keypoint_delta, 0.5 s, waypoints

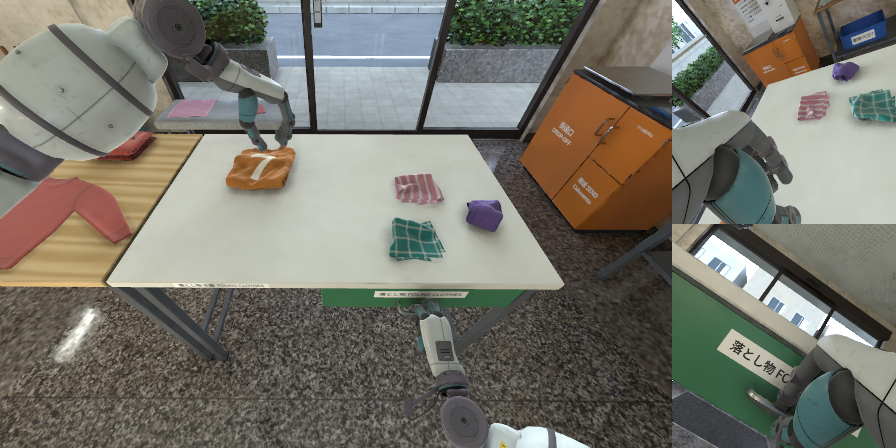R 226 689 287, 1 67 75, 0 -75 67, 3, tips 22 47 153, 30 71 155, 6 71 156. L -147 313 539, 0 100 0, -83 0 -56, 27, tips 21 -34 153, 30 -82 154, 5 -82 154. Base. Head 0 48. Camera 1374, 0 74 67, 100 0 0

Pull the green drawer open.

R499499483500496503500503497t503530487i499477489m501485492 L500499499496500497504500502t500500500i500500500m500500500 B500500500
